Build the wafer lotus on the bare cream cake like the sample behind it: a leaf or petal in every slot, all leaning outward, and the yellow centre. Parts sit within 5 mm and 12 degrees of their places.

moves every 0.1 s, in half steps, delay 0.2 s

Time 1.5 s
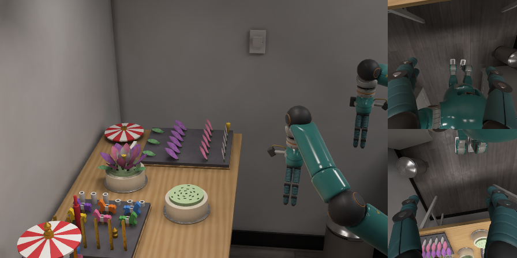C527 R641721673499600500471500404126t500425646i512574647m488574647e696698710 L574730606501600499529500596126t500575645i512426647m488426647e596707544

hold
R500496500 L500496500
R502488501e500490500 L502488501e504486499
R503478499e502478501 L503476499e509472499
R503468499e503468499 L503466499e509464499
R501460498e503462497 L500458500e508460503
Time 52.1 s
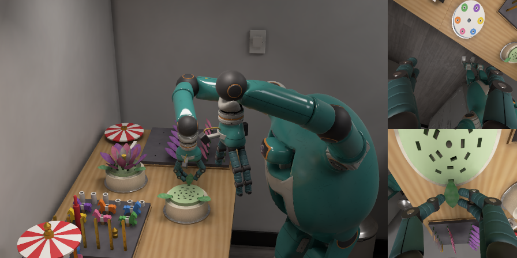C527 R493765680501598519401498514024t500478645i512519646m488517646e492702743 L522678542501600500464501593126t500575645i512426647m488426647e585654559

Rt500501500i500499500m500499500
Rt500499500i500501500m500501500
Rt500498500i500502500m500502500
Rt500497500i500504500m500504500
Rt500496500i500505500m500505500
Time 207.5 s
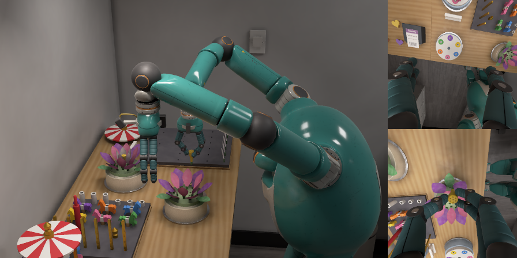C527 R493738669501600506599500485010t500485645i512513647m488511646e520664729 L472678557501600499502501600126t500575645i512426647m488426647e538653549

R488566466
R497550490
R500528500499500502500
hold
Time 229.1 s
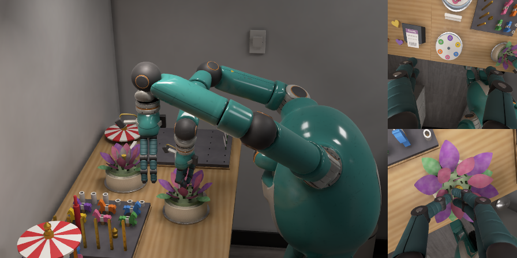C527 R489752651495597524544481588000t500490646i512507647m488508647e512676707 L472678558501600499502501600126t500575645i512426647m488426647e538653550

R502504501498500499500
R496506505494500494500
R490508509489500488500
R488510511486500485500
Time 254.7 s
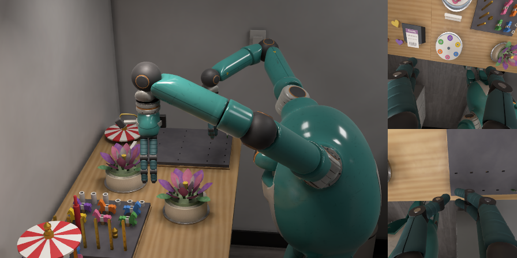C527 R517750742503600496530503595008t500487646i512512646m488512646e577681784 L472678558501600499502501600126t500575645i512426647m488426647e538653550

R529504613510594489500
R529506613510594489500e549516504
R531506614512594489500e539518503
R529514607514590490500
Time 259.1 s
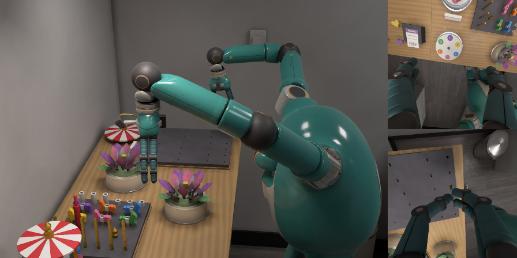C527 R526741778513599497596487476000t500491646i512507647m488509647e591685786 L472678558501600499502501600126t500575645i512426647m488426647e538653550

R455490385501536498500
R457494384500536500500
R457494384498536499500
R457492386499536497500e421474473
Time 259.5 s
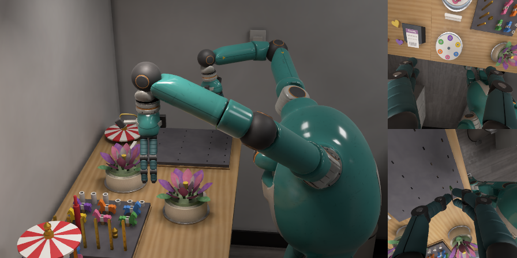C527 R516738752513599493586485452000t500491646i512507647m488509647e576681784 L472678558501600499502501600126t500575645i512426647m488426647e538653550

R455494383499536497500e417466463
R455492383500536500500
R455492383501538498500
R457494384499536497500
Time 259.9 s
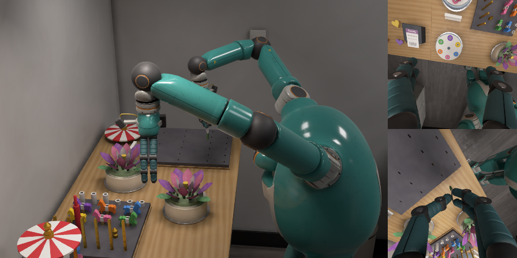C527 R507736726513599489570483431000t500491646i512507647m488509647e557674776 L472678558501600499502501600126t500575645i512426647m488426647e538653550

R457494384497536497500
R457494386499536497500e425478428
R455492383499536497500e432476422
R457494384499536497500e436482417
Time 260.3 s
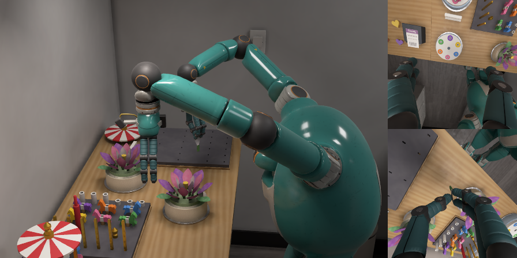C527 R497735700512598485548481414000t500491646i512507647m488509647e538669761 L472678558501600499502501600126t500575645i512426647m488426647e538653550

R459500386498536495500e439492413
R460510393497532497500e446498416
R471544424498522499500
R485576459500514500500
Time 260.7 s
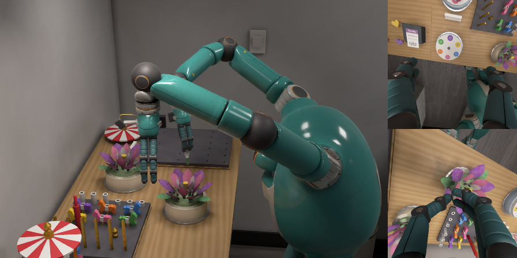C527 R488734674511598481523479405000t500491646i512507647m488509647e525667742 L472678557501600499502501600126t500575645i512426647m488426647e538653549

R494568481
R500550494
R503526499
hold
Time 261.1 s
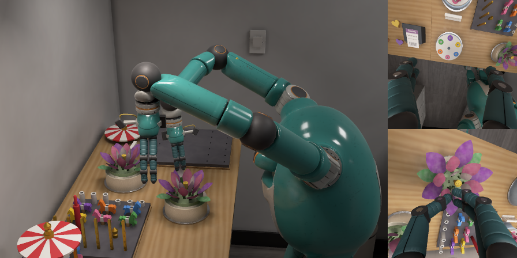C527 R485747665510597480514479403000t500491646i512507647m488509647e519672736 L472678558501600499502501600126t500575645i512426647m488426647e538653549

hold
hold
R507508504497500497500
R515514505496502494500
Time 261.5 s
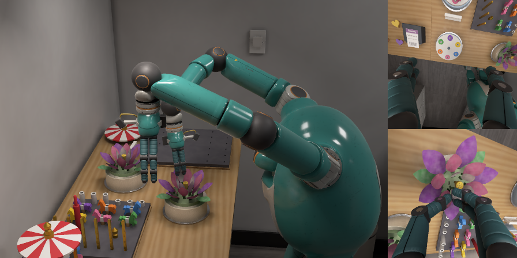C527 R485749665510597480514479403000t500491646i512507647m488509647e519673737 L472678557501600499502501600126t500575645i512426647m488426647e538653549

R511512504
R502508501
R498508499
R498508499
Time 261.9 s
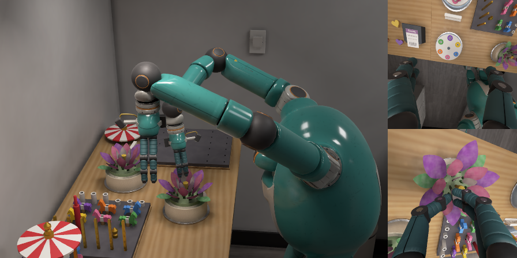C527 R487752665512597478513476404000t500491646i512507647m488509647e519674738 L472678558501600499502501600126t500575645i512426647m488426647e538653549

R498506499
R498504499501500503500
R503506499502500505500
R508506496503500510500
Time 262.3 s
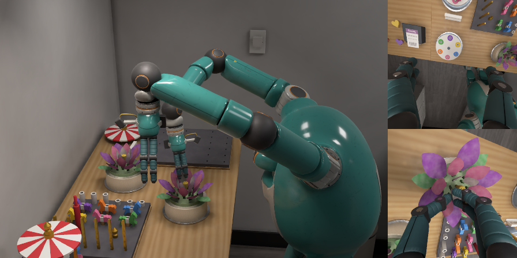C527 R487753665512597478513477404000t500491646i512507647m488509647e519675738 L472678558501600499502501600126t500575645i512426647m488426647e538653549

R508510496504500512500
R509512499504500512500
R507508498
R500502500501500503500
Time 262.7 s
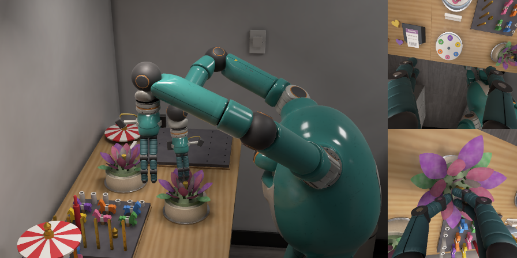C527 R488755665504598481515481403000t500491646i512507647m488509647e519672737 L472678558501600499502501600126t500575645i512426647m488426647e538653549

hold
R500502500
hold
hold
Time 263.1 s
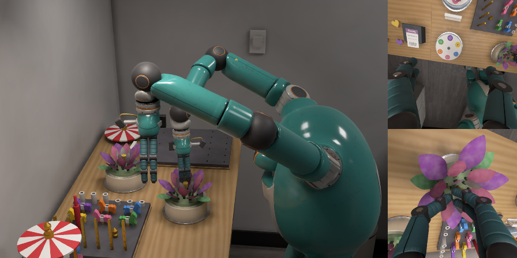C527 R489756665503598482515481403000t500491646i512507647m488509647e520672737 L472678558501600499502501600126t500575645i512426647m488426647e538653549

Rt500503499i500497498m500497499
Rt500501500i500499500m500499500
Rt500499500i500501500m500501500
Rt500498500i500502500m500502500
Rt500497500i500504500m500504500
Rt500497500
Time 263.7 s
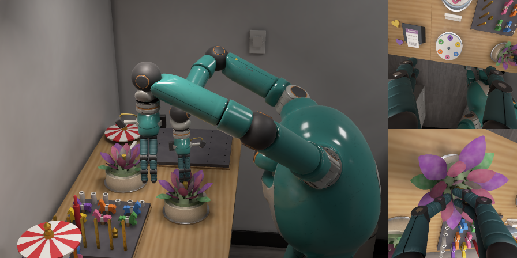C527 R489756665503598482515481403003t500489646i512509647m488510647e520672737 L472678558501600499502501600126t500575645i512426647m488426647e538653549

Ri500503500m500502500
hold
R500498500t500500499m500499499
R500488500
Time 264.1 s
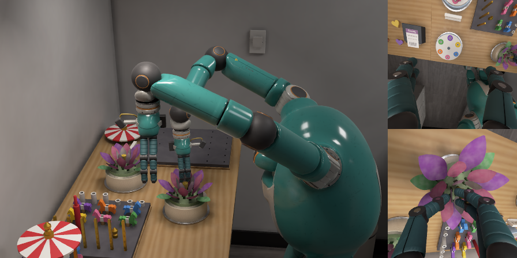C527 R489756665503598482515481403009t500486646i512512647m488513647e519672737 L472678558501600499502501600126t500575645i512426647m488426647e538653549

R499476502
R499466502502500501500
R500456500506500500500i500499499
R501440498512500502500
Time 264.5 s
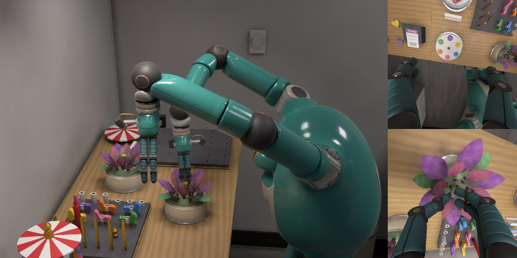C527 R489751665503598482515482403008t500487645i512512647m488511646e521670738 L472678558501600499502501600126t500575645i512426647m488426647e538653549

R501430496516500503500
R499438497514500503500
R501456498510500501500
R500478500506500500500
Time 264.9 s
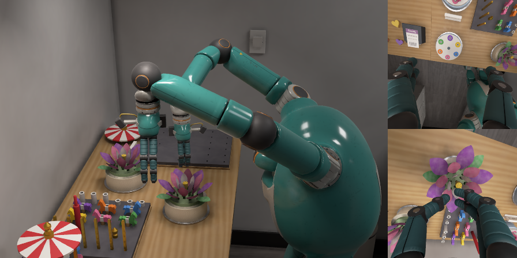C527 R489737665501600492515492401007t500487645i512511646m488511646e523662733 L472678557501600499502501600126t500575645i512426647m488426647e538653549

hold
hold
hold
R522492493t500495500i500506500m500505500
R545484486502500501500t500487500i500514500m500514500
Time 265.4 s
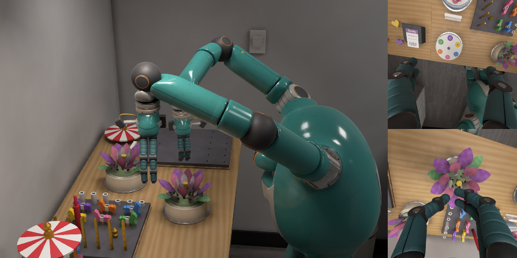C527 R489735665501600495515495401007t500487645i512511646m488511646e524661732 L472678558501600499502501600126t500575645i512426647m488426647e538653549

R568476479504500501500t500480500i500521500m500521500e523464489
R583472474504500499500t500475500i500526500m500526500
R586470472504500499500t500481500i500520500m500520500
R581474475504500499500i500512500
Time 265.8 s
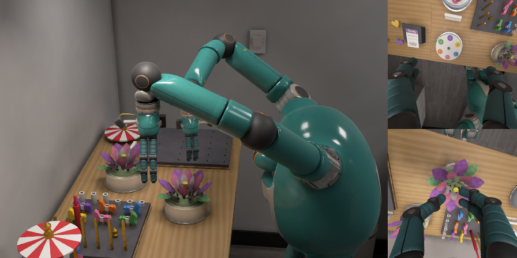C527 R500731661500600497515497401039t500471645i512527646m488527646e528654730 L472678558501600499502501600126t500575645i512426647m488426647e538653550

R560478480504500501500
R541484486
R522492493
hold
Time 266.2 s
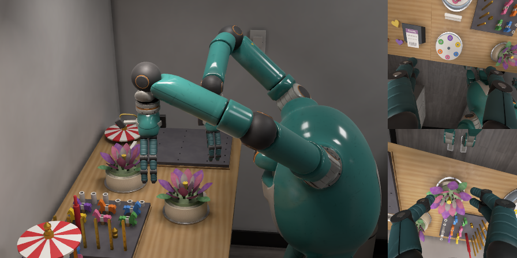C527 R516725657499600500515500401069t500457645i512542646m488542646e532648727 L472678557501600499502501600126t500575645i512426647m488426647e538653550

hold
hold
hold
hold
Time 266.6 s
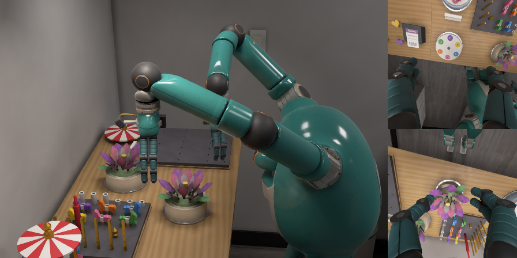C527 R517725656500600500515500401069t500456645i512543646m488543646e533648727 L472678558501600499502501600126t500575645i512426647m488426647e538653550

hold
hold
hold
hold
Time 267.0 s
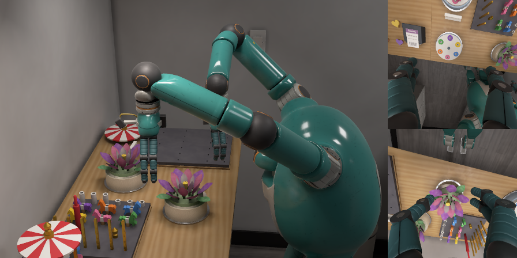C527 R517725656500600500515500401069t500456645i512543646m488543646e533648727 L472678558501600499502501600126t500575645i512426647m488426647e538653550

hold
hold
hold
hold
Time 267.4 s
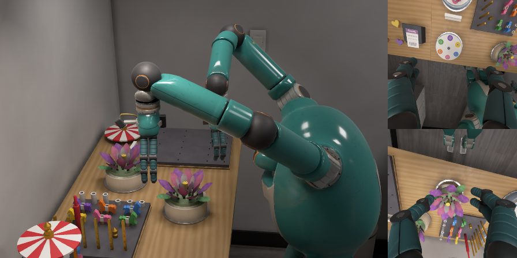C527 R517725656500600500515500401069t500456645i512543646m488543646e533648727 L472678558501600499502501600126t500575645i512426647m488426647e538653550

done
